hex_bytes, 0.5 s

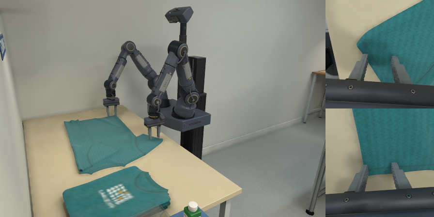R -371 599 1627, 0 100 0, -89 0 -47, 44. L -42 599 1257, 1 100 0, -89 1 -46, 44. Base. Camera 625, 0 32 95, 100 -1 0

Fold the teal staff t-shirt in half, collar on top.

80881D8D38008008009FF8538158598008008009A2800800800
